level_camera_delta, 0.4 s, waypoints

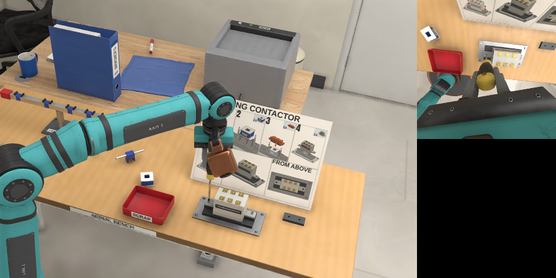R 66 1018 1149, 0 100 0, 100 0 2, 31. Camera 1230, 4 63 78, 100 -6 0

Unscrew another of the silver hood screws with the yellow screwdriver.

R501500501500376500491
